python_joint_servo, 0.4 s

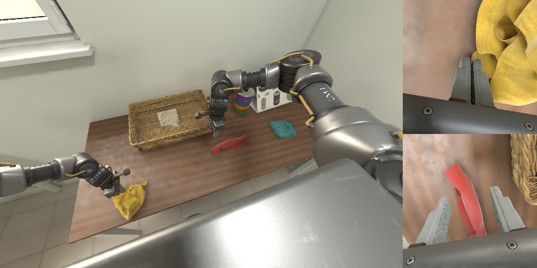R joints 86 31 -106 99 -71 -10 67, 529 -229 197, 9 0 -100, 100 0 9, 50. L joints 71 36 -122 89 -47 -14 52, 442 313 13, -2 0 -100, -100 -1 2, 2. Torso joints 897. Base. Camera 119 -24 783, 56 -19 -81, -32 -95 0
right.servo_j([1.507, 0.543, -1.846, 1.721, -1.238, -0.178, 1.162])
right.gripper.move(0.050)
left.servo_j([1.232, 0.631, -2.129, 1.551, -0.819, -0.240, 0.907])
left.gripper.move(0.002)
torso.move(0.897)
base.move(0.000, 0.000, 0.000)

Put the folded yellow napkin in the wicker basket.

right.servo_j([1.508, 0.542, -1.845, 1.720, -1.239, -0.177, 1.162])
left.servo_j([1.226, 0.636, -2.130, 1.560, -0.817, -0.247, 0.909])
left.gripper.move(0.000)
